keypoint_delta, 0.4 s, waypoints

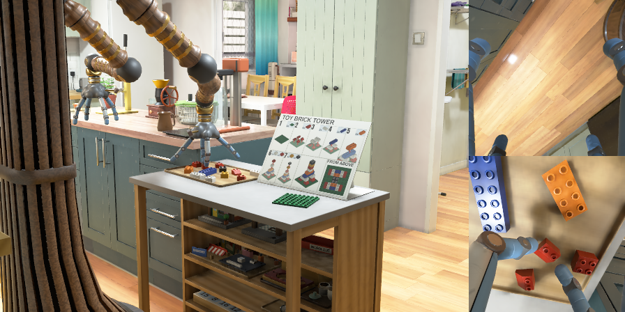R -131 491 2424, 0 100 0, -21 0 98, 42, tips 0 -31 179, 144 0 159, 0 30 179, -146 0 158. L -685 342 2753, 0 100 0, 64 0 -77, 195, tips 0 110 179, 110 0 179, 0 -110 179, -110 0 179. Base. Camera 529, 0 19 98, 100 0 0

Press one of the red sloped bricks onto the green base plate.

R499511499502499496500499505t500499500i502500498m500500500r500500500 L500500500500500500500500500 B500500500
